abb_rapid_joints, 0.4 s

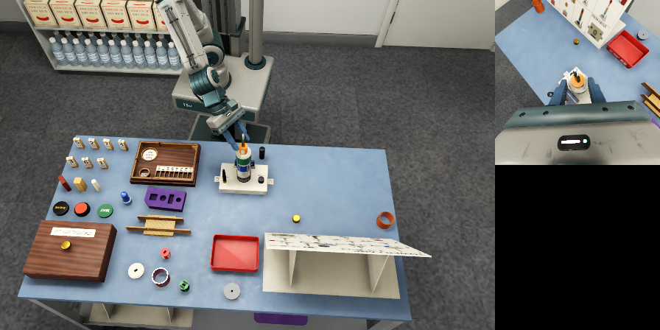R joints 65 19 92 137 17 15 -55, 419 212 228, 29 54 -79, 88 -47 0, 40. Torso joints 469. Base. Camera 1119 402 1234, -52 -12 -84, -23 97 0
MoveAbsJ [64.9,19.1,91.7,136.5,16.5,14.7,-55.3], vmax, fine, tool0;
g_MoveTo 39.5;
Set_torso [468.8];
Set_base [0.0,0.0,0.0];

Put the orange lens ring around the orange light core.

MoveAbsJ [75.2,16.4,102.7,133.9,17.6,19.9,-52.8], vmax, fine, tool0;
g_MoveTo 75.7;
Set_base [0.1,0.0,0.0];
